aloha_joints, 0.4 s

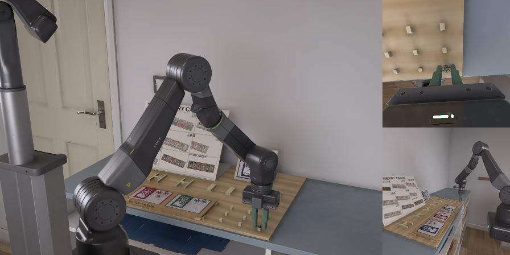R joints 33 48 87 0 46 -33, 450 -330 31, 0 1 -100, 1 -100 -1, 22. Torso joints 486. Base. Camera -761 -711 756, 85 44 -30, 46 -89 -2
[0.574, 0.831, 1.515, 0.004, 0.800, -0.584, 0.20, 0.486, 0.000, 0.000, 0.000]

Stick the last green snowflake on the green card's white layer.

[0.568, 0.810, 1.519, 0.004, 0.817, -0.578, 0.18, 0.486, 0.000, 0.000, 0.000]
